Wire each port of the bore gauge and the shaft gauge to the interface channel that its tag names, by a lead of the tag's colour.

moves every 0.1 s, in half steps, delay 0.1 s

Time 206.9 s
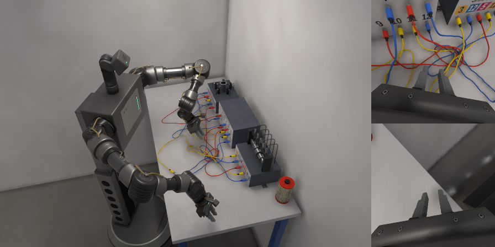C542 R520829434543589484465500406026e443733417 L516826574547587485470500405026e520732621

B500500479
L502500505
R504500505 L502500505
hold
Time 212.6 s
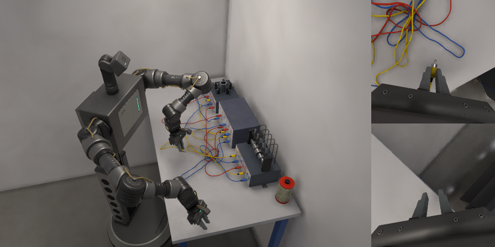C542 R514829428542589482461500408026e439734416 L486821552519598490454500411013e517722586

L571488589502470501500e526482628
L569490588500472500500e513484626
L571490589500470500500e504488631
L571490589500470500500e496492633
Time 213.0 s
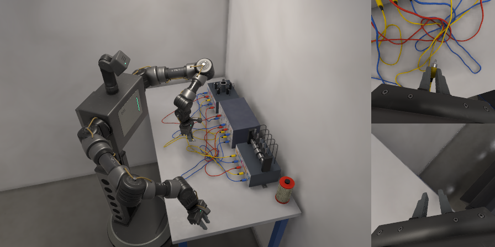C542 R514829428542589482461500408026e439733416 L499819568519598494472500404013e520719607

L570490586501470498500e489494625
L572490587502470496500e482494617
L571492589501472494500e475496609
L572492587501472489500
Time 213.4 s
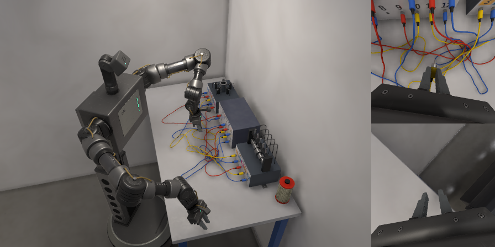C542 R514829428542589482461500408026e439734416 L516817589522598499496500400013e517718639

L572498587501470485500
L568512581502472483500
L563528574502476483500
L546532554502482488500
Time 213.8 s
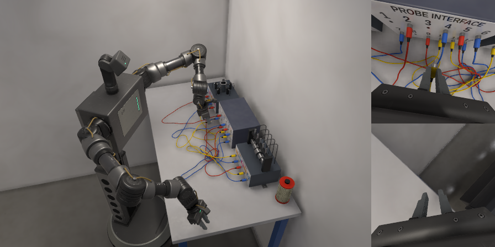C542 R514829428542589482461500408026e439734416 L530819606532595505516500401013e511722654

L528528533500488491500
L511516513
L503506504
L499500497501500498500
